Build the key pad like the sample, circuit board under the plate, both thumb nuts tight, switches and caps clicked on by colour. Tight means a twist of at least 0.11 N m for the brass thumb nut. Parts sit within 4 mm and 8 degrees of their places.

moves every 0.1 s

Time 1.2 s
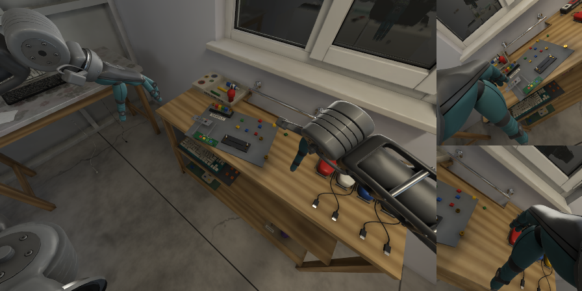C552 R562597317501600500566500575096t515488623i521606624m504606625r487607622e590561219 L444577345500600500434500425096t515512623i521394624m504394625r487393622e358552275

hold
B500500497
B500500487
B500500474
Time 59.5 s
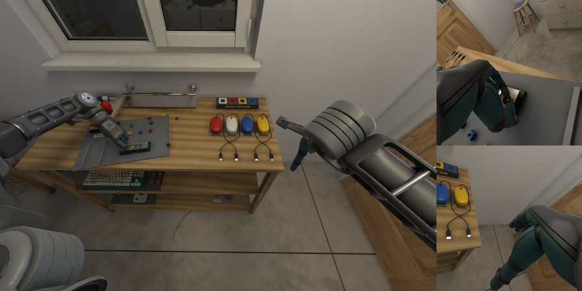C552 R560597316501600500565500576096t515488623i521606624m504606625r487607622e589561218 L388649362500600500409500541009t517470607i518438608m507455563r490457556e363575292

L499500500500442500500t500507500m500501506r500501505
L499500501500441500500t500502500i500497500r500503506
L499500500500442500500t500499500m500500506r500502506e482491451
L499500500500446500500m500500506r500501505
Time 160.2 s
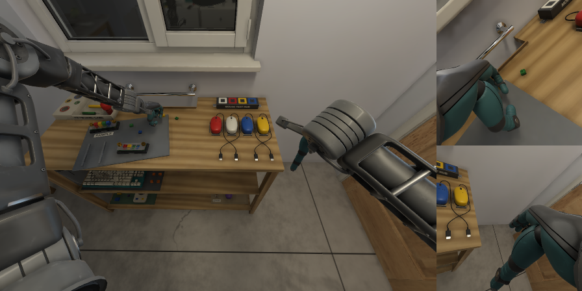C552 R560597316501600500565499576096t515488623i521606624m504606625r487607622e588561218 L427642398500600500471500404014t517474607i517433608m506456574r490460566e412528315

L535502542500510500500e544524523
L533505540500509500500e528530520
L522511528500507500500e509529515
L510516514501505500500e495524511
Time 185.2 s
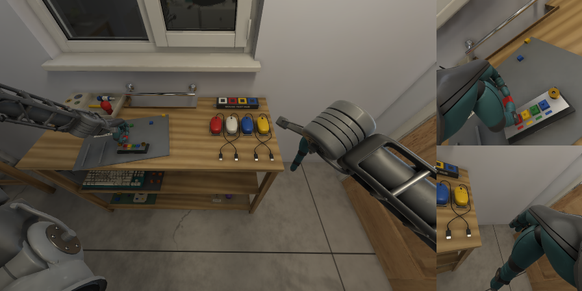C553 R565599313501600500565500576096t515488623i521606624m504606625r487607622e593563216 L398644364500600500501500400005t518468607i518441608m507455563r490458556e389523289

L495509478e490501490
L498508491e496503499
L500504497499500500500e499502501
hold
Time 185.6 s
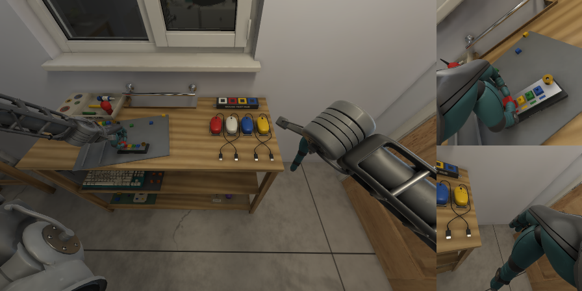C553 R565600313501600500565500576096t515488623i521606624m504606625r487607622e593563216 L397646360500600500502500400005t518468607i518441608m507455563r490457556e386524287

L500500501
hold
L499501501498500500500
L499502501494501501500
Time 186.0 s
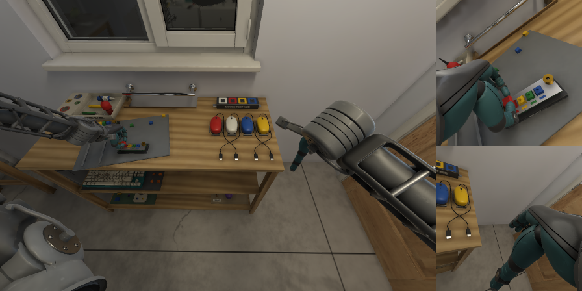C553 R565600313501600500565500576096t515488623i521606624m504606625r487607622e593563216 L397647360500600498502498400005t518468607i518441608m507455563r490457556e387524287

L499503502493501501500
L500504501
L501506500498500500500
L500507499
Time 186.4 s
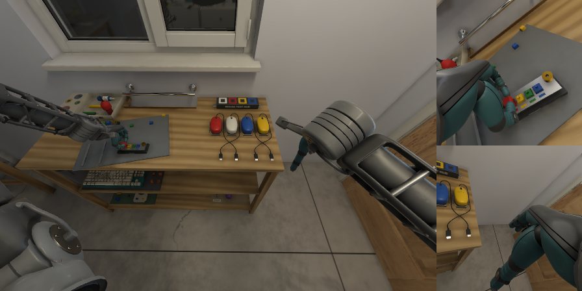C553 R565600313501600500565500576096t515488623i521606624m504606625r487607622e593563216 L397649360499600492501492400005t518468607i518441608m507455563r490457556e391523291

L500505500
hold
hold
L500503499t499495497i501507497
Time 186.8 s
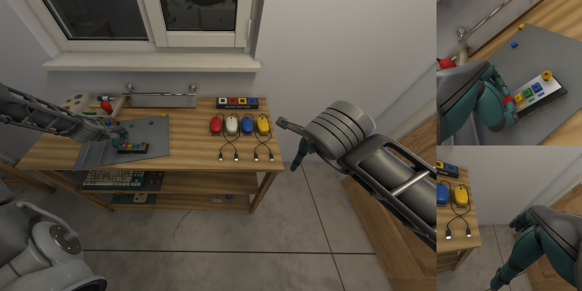C553 R565600313501600500565499576096t515488623i521606624m504606625r487607622e593563216 L397649360499600492501492400005t518468607i518441608m507455563r490457556e391524292

L500505498t499491495i502510495r500500501
L500507497t499490494i502512494
L500508496
L500509496
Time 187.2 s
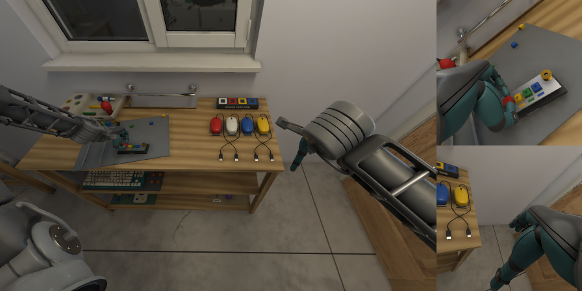C553 R565600314501600500565499576096t515488623i521606624m504606625r487607622e593563215 L397650360499600493501493400005t518468607i518441608m507455563r490457556e390524292

Lr500500499
Lt500489495
hold
hold
hold
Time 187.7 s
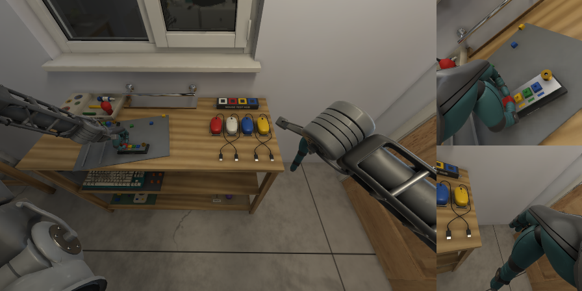C553 R565600314501600500565499576096t515488623i521606624m504606625r487607622e593563215 L397650360499600493501493400006t518468607i518441607m507455563r490457555e390525292

Le493507499
hold
Le488509496
hold
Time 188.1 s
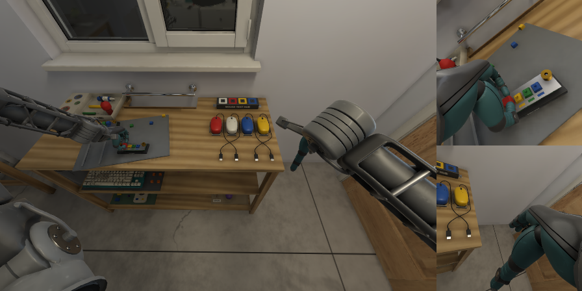C552 R560597316501600500565499576096t515488623i521606624m504606625r487607622e589561218 L393648363499600493501493400006t518468607i518441607m507455563r490457555e384523294

Le486510495
Le485511495
hold
Le485512495
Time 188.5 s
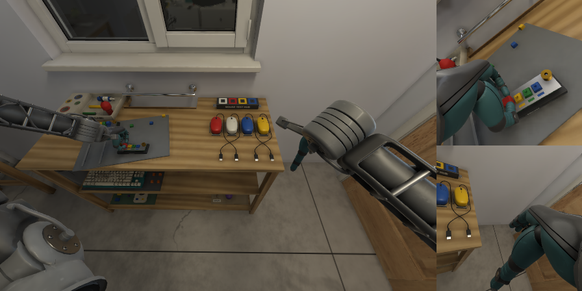C553 R565599314501600500565499576096t515488623i521606624m504606625r487607622e593563215 L397650360499600493501493400006t518468607i518441607m507455563r490457555e385527288

Le483514493
L501508496e481516491
Le483516492
Le482517491
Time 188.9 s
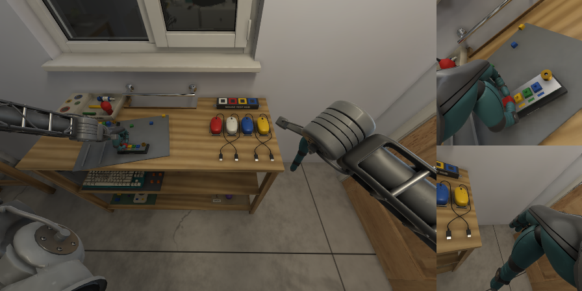C553 R565599314501600500565499576096t515488623i521606624m504606625r487607622e593563215 L397650360499600493501493400006t518468607i518441607m507455563r490457555e379530285

Le481518490
L501508497t500490495i502510495e481520490
L501505498t500495498i501505498e487515493
L501501500t500501500i500499500e496506498
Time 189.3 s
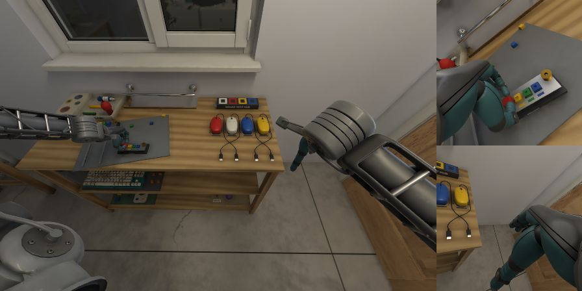C553 R565600313501600500565500576096t515488623i521606624m504606625r487607622e593563215 L397650360499600492501492400005t518468607i518440607m507455563r490457555e373535281

L501493502500500500500t500503500i500498500e503494499
L501484503t500505501i499495500
L507480514501498500500t500507501i499492500m500501504r500501503
L516485529501496500500t499504500m500501507r500501505
